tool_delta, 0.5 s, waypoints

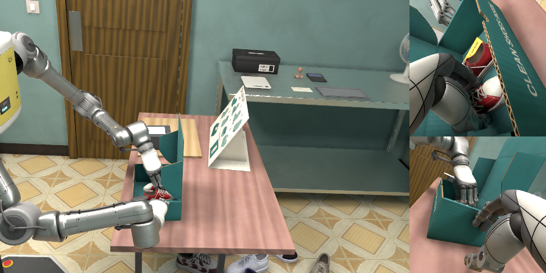R -111 873 1073, -7 83 55, 25 -52 81, 49, tips 13 18 134, 25 83 135, 6 84 135, -12 85 132. L -114 897 1311, 34 93 14, -38 0 92, 39, tips 14 -23 134, 25 -78 136, 7 -78 135, -12 -78 131. Base. Camera 922, 4 45 89, 100 -8 0

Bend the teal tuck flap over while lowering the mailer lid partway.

R475516419509481537536t497481500i500520500m500519500r500519500 L496525390497499493511t499507500i500493500m500492500r500492500 B500500500
